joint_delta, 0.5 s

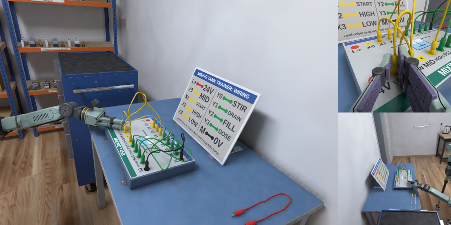R joints -79 56 93 129 102 29 16, 724 -134 78, 59 -80 -16, -80 -59 1, 11. Torso joints 582. Base. Camera 235 -882 560, 67 61 -43, 70 -72 6

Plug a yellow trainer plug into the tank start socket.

R498498499501494500501489 T499 B500500500
